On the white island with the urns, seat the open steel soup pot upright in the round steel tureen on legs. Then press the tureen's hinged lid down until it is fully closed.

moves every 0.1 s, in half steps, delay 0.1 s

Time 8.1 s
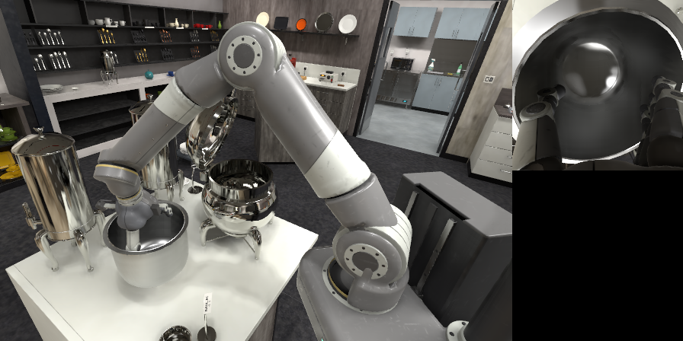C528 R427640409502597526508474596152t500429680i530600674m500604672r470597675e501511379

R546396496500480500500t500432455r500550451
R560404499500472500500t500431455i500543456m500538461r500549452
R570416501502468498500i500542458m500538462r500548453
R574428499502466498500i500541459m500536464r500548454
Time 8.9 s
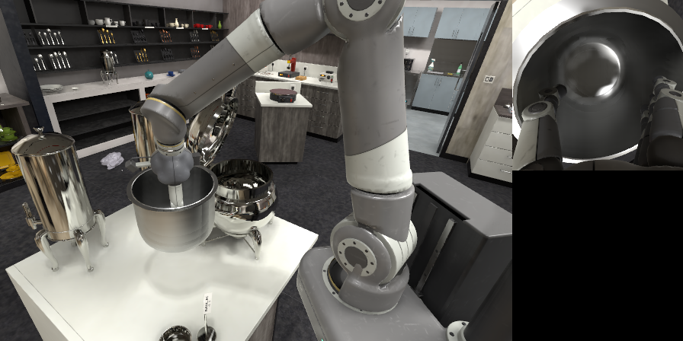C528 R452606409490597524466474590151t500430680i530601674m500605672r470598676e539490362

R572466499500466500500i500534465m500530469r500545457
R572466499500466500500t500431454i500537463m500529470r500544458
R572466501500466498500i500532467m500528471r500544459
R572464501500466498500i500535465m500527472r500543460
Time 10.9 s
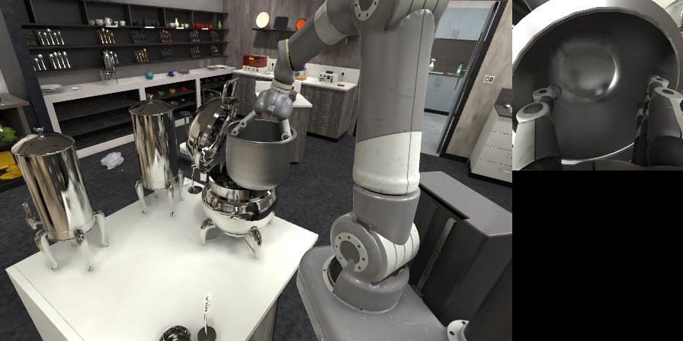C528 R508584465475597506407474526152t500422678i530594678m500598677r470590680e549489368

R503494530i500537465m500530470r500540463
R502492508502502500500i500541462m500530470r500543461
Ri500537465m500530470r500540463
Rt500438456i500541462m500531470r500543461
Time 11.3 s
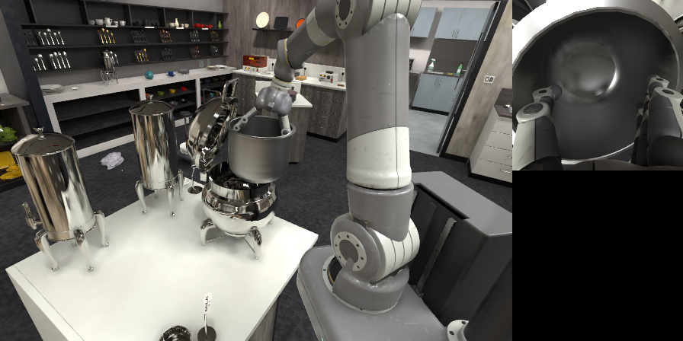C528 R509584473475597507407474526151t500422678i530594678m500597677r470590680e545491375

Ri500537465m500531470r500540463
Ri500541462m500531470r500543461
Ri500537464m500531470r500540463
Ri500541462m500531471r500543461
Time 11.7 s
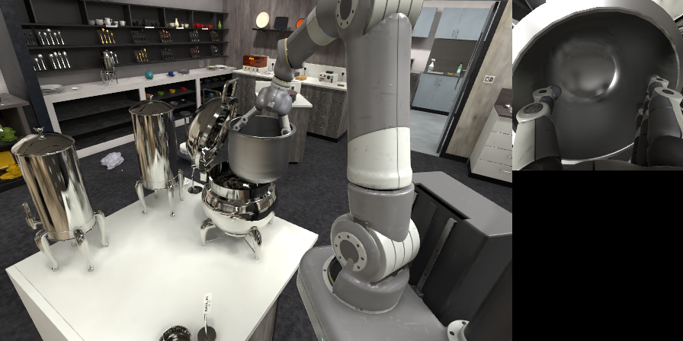C528 R509584473475597507407474526152t500421678i530594678m500597677r470590680e546491374

Ri500537464m500531470r500540463
Ri500541462m500531471r500543461
Ri500537464m500531470r500540463
Ri500541462m500531471r500543461
Ri500537464m500531470r500540463
Ri500541462m500531471r500543461
Ri500537465m500531470r500540463
Ri500541462m500531470r500543461
Rt500438455i500537465m500531470r500540463
Ri500541462m500531470r500543461
Ri500537465m500531470r500540463
Ri500541462m500531470r500543461
Ri500537465m500531470r500540463
Ri500541462m500531470r500543461
Ri500537465m500531470r500540463
Rt500440455i500541462m500531470r500543461
Ri500537465m500531470r500540463
Ri500541462m500531471r500543461
Rt500439456i500537465m500531470r500540463
Ri500541462m500531470r500543461
Ri500537464m500531470r500540463
R496494500i500541462m500531471r500543461
R478496505i500537464m500531470r500540463
R459496512i500541462m500531470r500543461
R443496518500500498500i500537465m500531470r500540463
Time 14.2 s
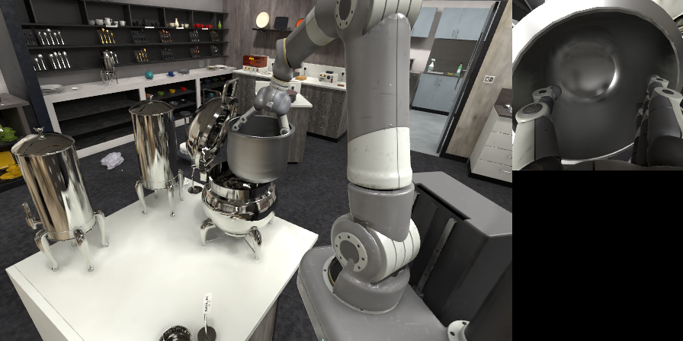C528 R507584473475597507407474527152t500422678i530594678m500597677r470590680e545491375

R441500519t500438455i500541462m500531470r500543461
R451512514i500537465m500531470r500540463
R470524509502500500500i500541462m500531470r500543461
R486536503i500537465m500531470r500540463
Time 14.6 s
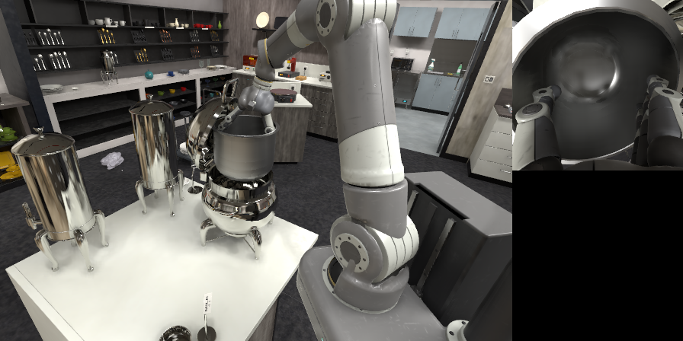C528 R495586477477597507407476527152t500421678i530594678m500597677r470590680e539494381

R498544500i500541462m500531470r500543461
R502548498i500537465m500531470r500540463
R504550498i500541462m500531470r500543461e501508516
R502556498t500440455i500537465m500531470r500540463
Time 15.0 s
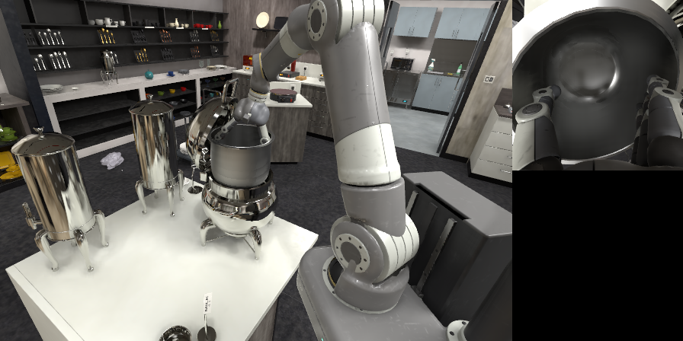C528 R493597478477597508407476527152t500421678i530594678m500597677r470590680e536496384

R502564498500500500500i500541462m500531470r500544461
R500570498i500537464m500531470r500541463
R500572498i500541462m500531470r500544461
R502568498i500537465m500531470r500541463
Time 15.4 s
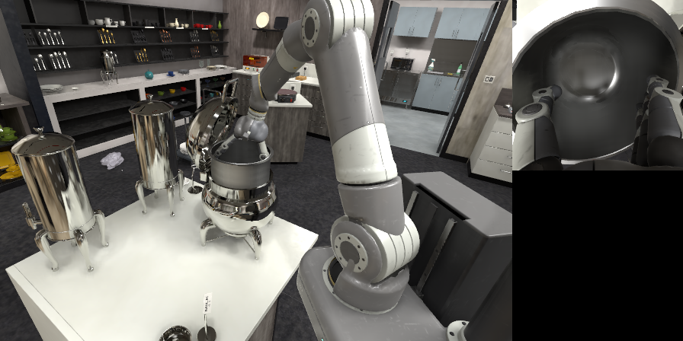C528 R493612478477597507407476527151t500423677i530594678m500597677r470590680e534499389

R504560498t500437455i500541461m500531470r500544461
R504542500i500537465m500531470r500541463
R502528498i500541462m500531470r500544461
R500518498i500537465m500531470r500541463
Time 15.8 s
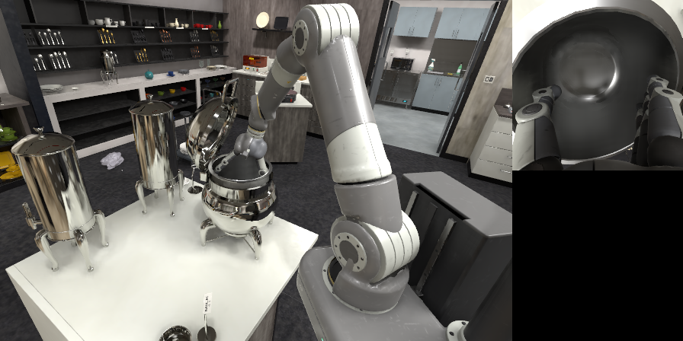C528 R493627478477597507407476527152t500421677i530594678m500597677r470590680e532503395

R500516498i500541462m500531470r500544461
R502514498i500537465m500531470r500541463
R502512498i500541462m500531470r500544461
Ri500537465m500531470r500541463
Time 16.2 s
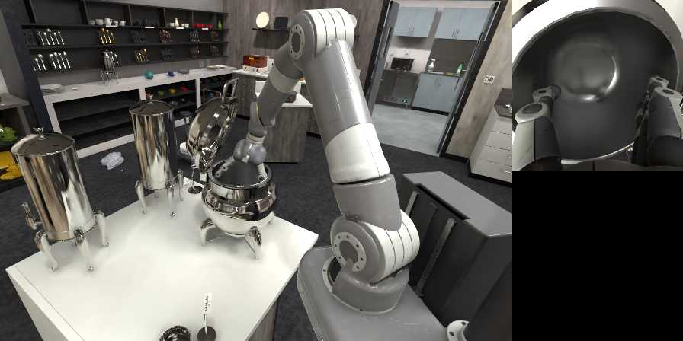C528 R492632478477597507407476527152t500421678i530594678m500597677r470590680e531505397

Ri500541462m500531470r500544461
R502504500i500537465m500531470r500541463
Ri500541462m500531470r500544461
Rt500468485i500520486m500518487r500523485
Ri500520487m500516488r500522486
Rt500472489i500518488m500512491r500521487
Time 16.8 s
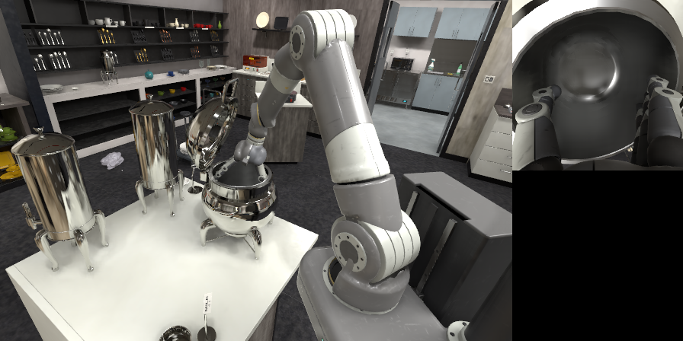C528 R493632478477597507407476527152t500421678i530594678m500597677r470590680e531505398

Rt500481494i500507495m500505496r500510494
Rt500489498i500494501m500495502r500502499
Ri500493501m500493503r500500499
Ri500496500r500501499
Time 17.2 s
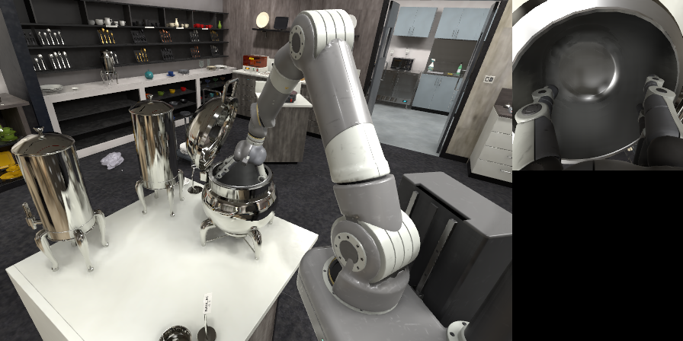C528 R492632478476597508407475527152t500414678i530592679m500597675r470590679e531505398

Ri500503497m500496502r500502499
Rt500496498
Rt500495498r500503499
R502498498t500501499i500497499m500495500r500498499
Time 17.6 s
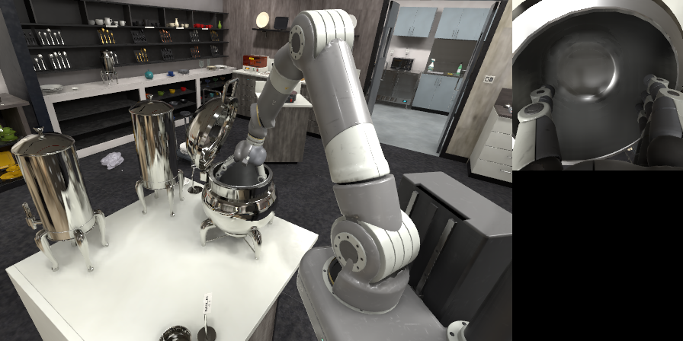C528 R493632478477597508407475526152t500410677i530589679m500591678r470588679e531505398

R502488500t500510499i500488500m500488500r500490499
R500472500i500488500m500488500r500489500
R500454500t500510499i500488500m500489500r500489500
R500438500t500508500i500488500m500489500r500489500
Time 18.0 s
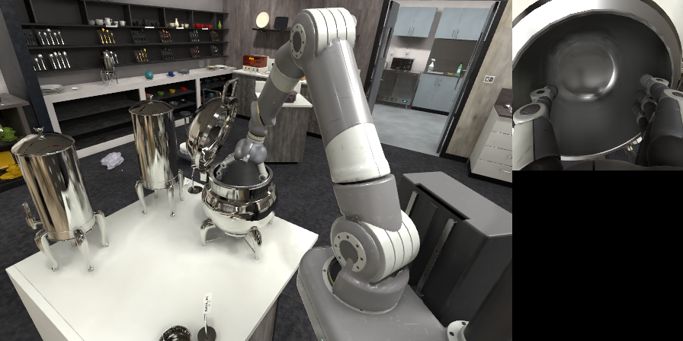C528 R493630478477597508407476527139t500417676i530579678m500580678r470579678e531504396

R500418500t500507500i500488500m500489500r500489500
R502402498t500506500i500488500m500489500r500489500
R516396493500500502500t500507500i500489500m500489500r500489500
R532398489500500504500t500508500i500495500m500496500r500496500
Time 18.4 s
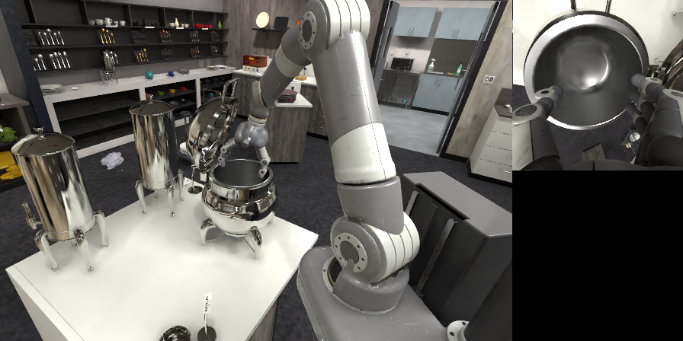C528 R493612478477597508407475527117t500426676i530565678m500567678r470566678e535499389

R549406486500500506500t500509500i500496500m500496500r500496500
R559412485502498508500t500509500m500496500r500496500
R559414483502498510500t500502500i500497500m500498500r500498500
R555408484500500510500t500512500i500491500m500492500r500492500
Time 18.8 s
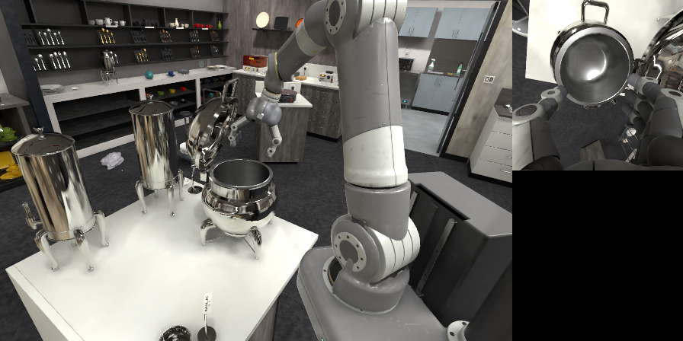C528 R503591475472596509408471526102t500435676i530559678m500560678r470560678e544492378

R543402488500500508500t500504500i500499500m500499500r500499500
R528400493500500506500t500501500
R516396497500500506500t500500499i500504500
R504394500500500506500
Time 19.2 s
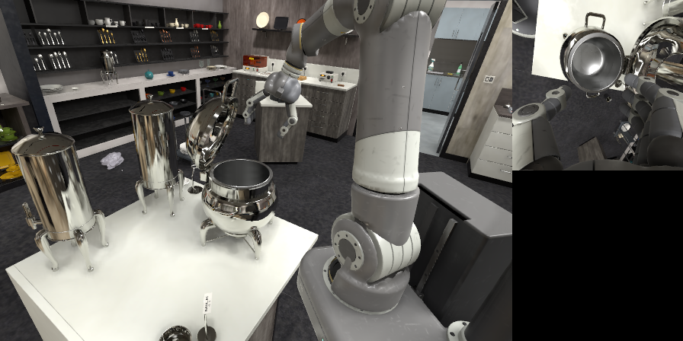C528 R512569472466593510410464525093t500440677i530555678m500557678r470556678e551489369

R498392502502498506500
R492396504502498506500
R478408507500500506500
R459426512500500506500
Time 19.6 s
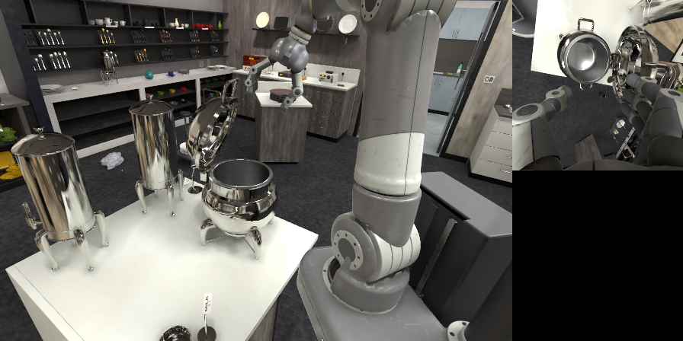C528 R512545472461592512412460524093t500441676i530557678m500558678r470557678e552489367

R439450519
R425472521500500504500
R429498519
R443518516
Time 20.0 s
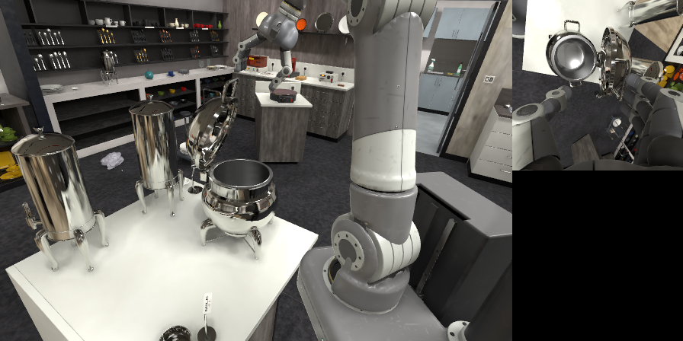C528 R500533476459590511413457525093t500441676i530557678m500558678r470557678e548490373

R464534510
R480538505
R492524502
hold
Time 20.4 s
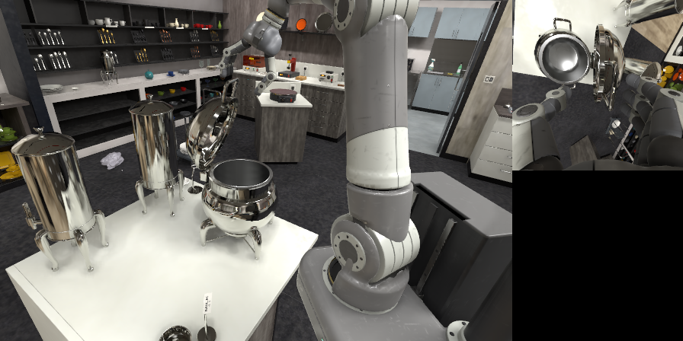C528 R491539478458590511413457525093t500441676i530557678m500558678r470557678e545492376

hold
hold
R518508495
R536514490
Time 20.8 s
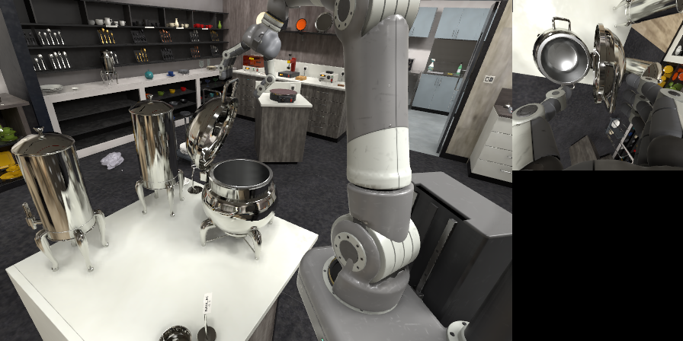C528 R491540478458590512413456524093t500441676i530557678m500558678r470557678e545492376

R551518486502500502500
R565524483
R581534477i500496500m500495500r500496500
R589544476500500500500i500494500r500495500
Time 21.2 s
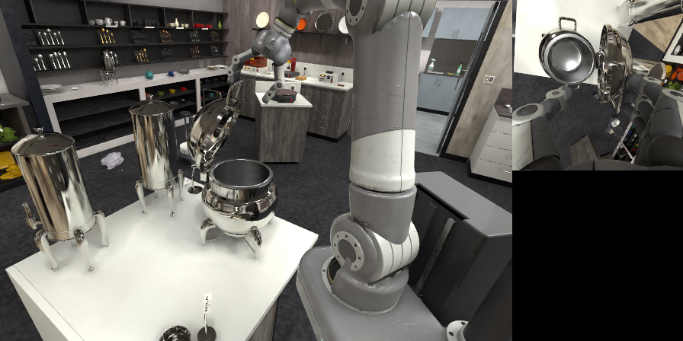C528 R500544476457589512414455524097t500441676i530562678m500562678r470561678e549490370

R589552476500500502500m500494500r500494500
R587558476i500493500m500493500r500493500
R583564478i500493500m500493500r500493500
R579568479500500500500i500493500m500493500r500493500
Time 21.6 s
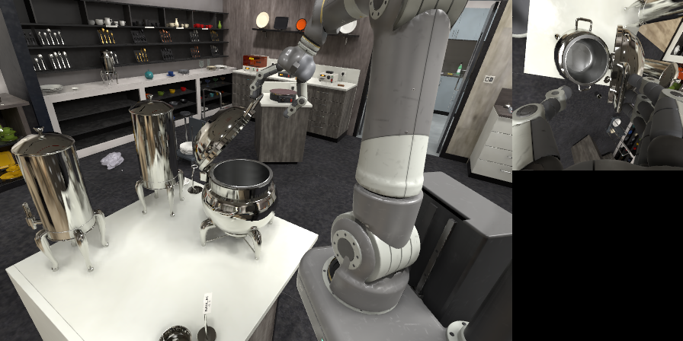C528 R518555470455588513415453524096t500441676i530560678m500560678r470560678e555488363

R575572481i500493501m500493500
R571576481r500494500
R567582483500500500500
R561586485
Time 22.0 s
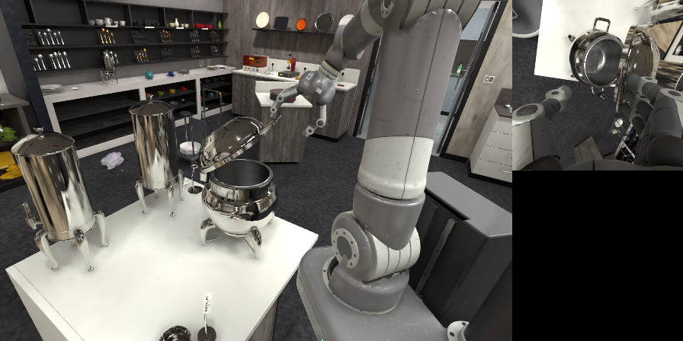C528 R534570466454588513415452524093t500441676i530557678m500557678r470557678e557488361

R555590486r500497500
R547592488500500500500m500497500
R540594490i500497500
R534592491m500498500r500498500
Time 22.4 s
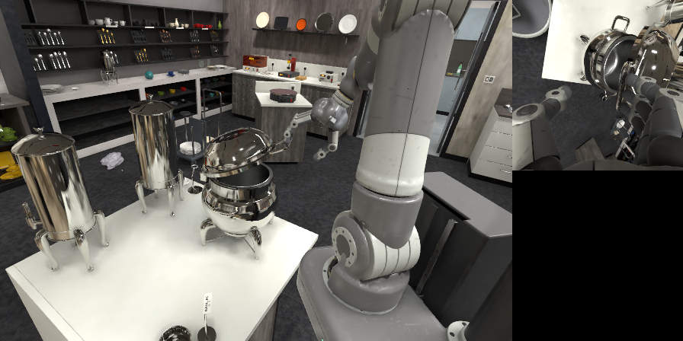C528 R545589463452587513416451523091t500441676i530556678m500556678r470556678e557488366

R526582493r500499500
R520570495500502500500m500499500e504510538
R514556497i500498499r500500501
R510546498
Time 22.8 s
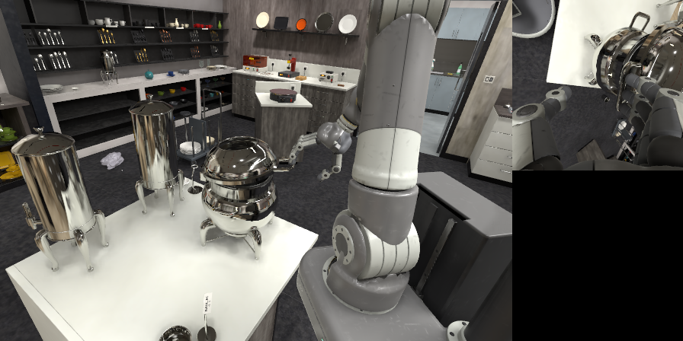C528 R550606462452587513417450523091t500441676i530556678m500556678r470556678e557491375

R506536498i500499500m500500501
R504528498r500499500
R502522500r500499500
R500516500i500500501m500501500r500500499
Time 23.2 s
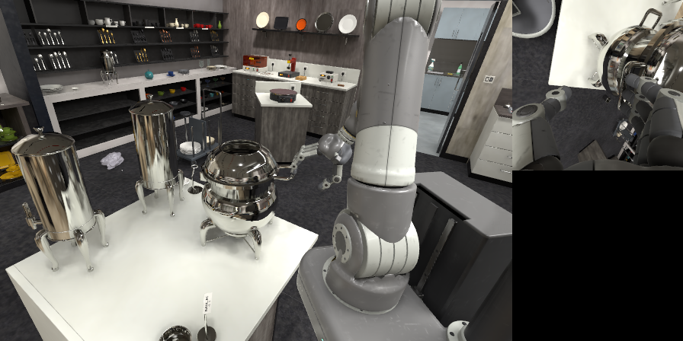C528 R552614461452586514417450524092t500441676i530556678m500556678r470557679e557492380

R498512500500500500500i500501500r500500499
R500512500
R500514500r500500501
R498512500r500500501
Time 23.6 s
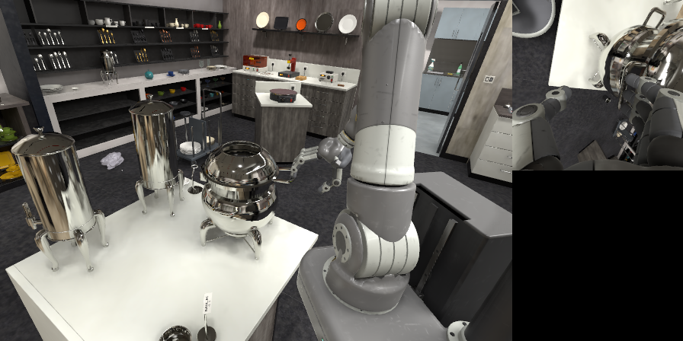C528 R553617461451586514417449523093t500441676i530557678m500557678r470557678e557493382

R498510500
R496510502m500498500
hold
Rm500497500r500498500
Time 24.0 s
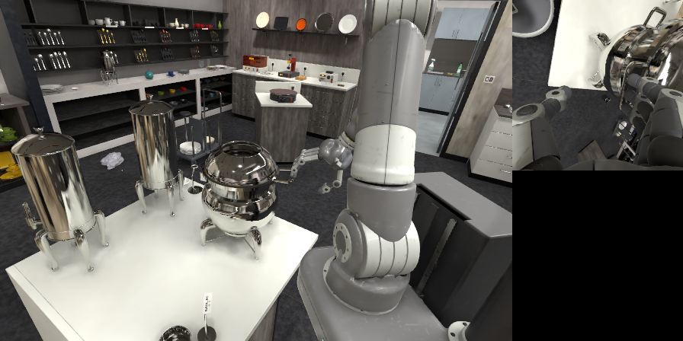C528 R553617461450586515418448523095t500441676i530559678m500559678r470559678e557493383

R496506502i500497500r500497500
R496490502m500496500
R496472502i500497501
R498446500i500499500m500499500
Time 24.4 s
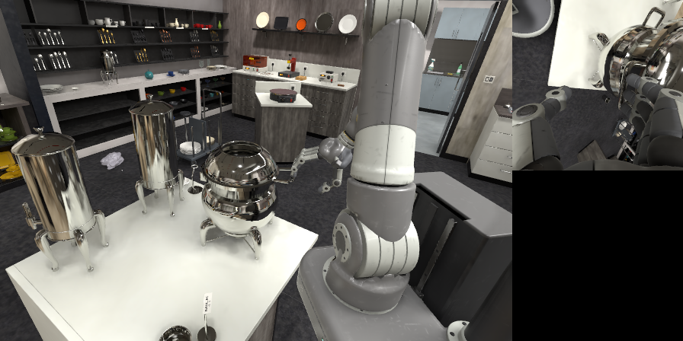C528 R552616462451586514417449523092t500441676i530557678m500557678r470557678e557493382

R504428496i500501500m500501500r500501500
R512418497
R518416497
R518424497
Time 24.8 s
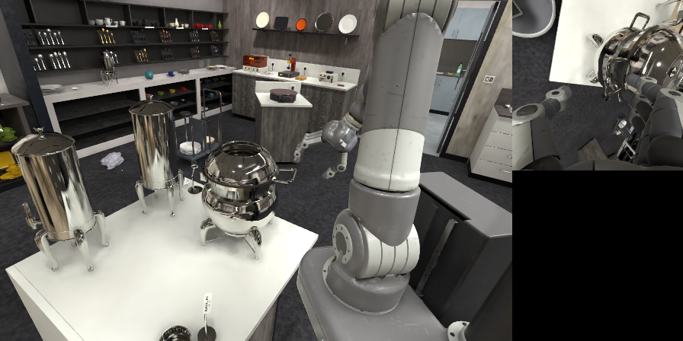C528 R554600461452586514417450523092t500441676i530557678m500557678r470557678e558490373

R516436495
R512454497
R508470498
R504486500
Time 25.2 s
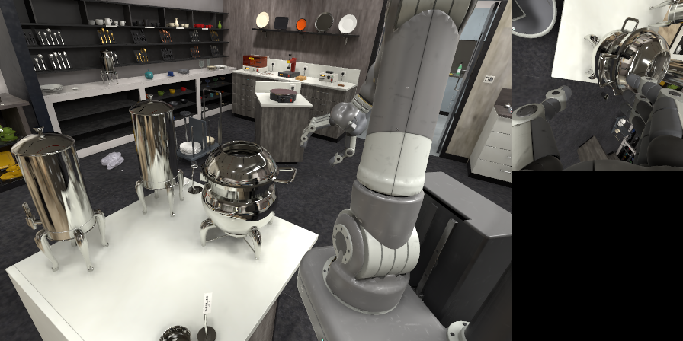C528 R557587460452587514417450523093t500441676i530557678m500557678r470557678e560488365

hold
R500500500
hold
hold
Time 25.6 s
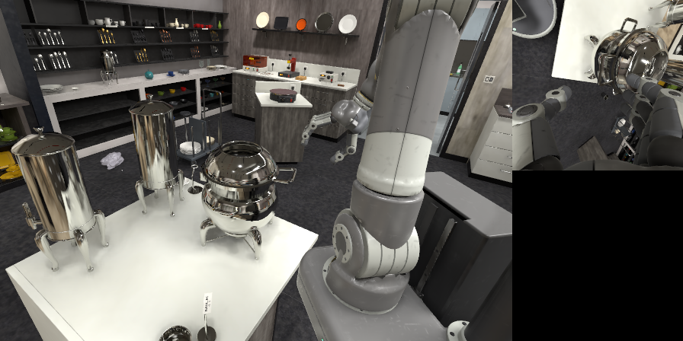C528 R558586460452587514417450524093t500441676i530557678m500557678r470557678e560488365

hold
hold
hold
hold
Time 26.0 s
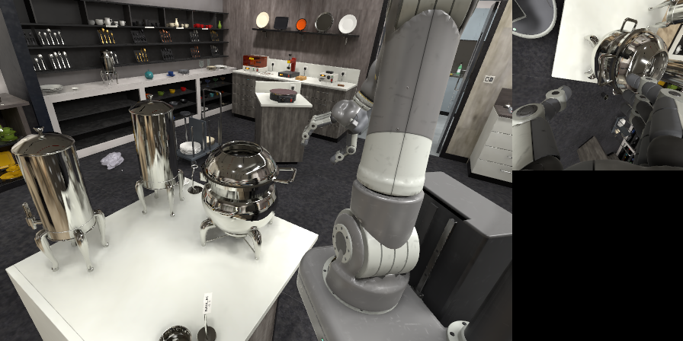C528 R558586460452586514417450524093t500441676i530557678m500557678r470557678e560488365

hold
hold
hold
hold
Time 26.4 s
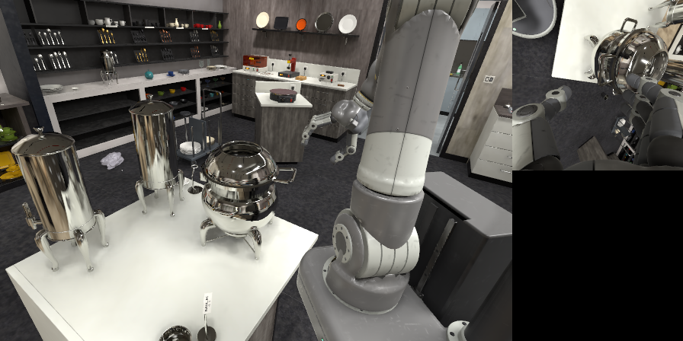C528 R558586460452586514417450524093t500441676i530557678m500557678r470557678e560488365

done
